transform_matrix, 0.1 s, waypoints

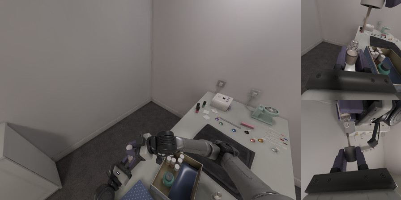R 478 -123 298, 59 63 -51, -73 68 0, 27. L 492 -113 180, 37 -93 0, -93 -37 -1, 26. Base. Camera 230 -51 769, 64 -46 -61, -58 -81 0
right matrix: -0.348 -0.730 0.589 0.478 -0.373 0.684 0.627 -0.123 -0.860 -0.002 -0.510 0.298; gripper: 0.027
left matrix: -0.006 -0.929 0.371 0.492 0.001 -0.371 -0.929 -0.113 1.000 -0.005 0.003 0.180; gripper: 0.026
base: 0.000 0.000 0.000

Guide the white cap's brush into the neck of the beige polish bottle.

right matrix: -0.346 -0.731 0.589 0.483 -0.372 0.683 0.629 -0.117 -0.861 -0.002 -0.508 0.284; gripper: 0.024
left matrix: -0.003 -0.928 0.373 0.492 0.003 -0.373 -0.928 -0.113 1.000 -0.002 0.004 0.180; gripper: 0.020
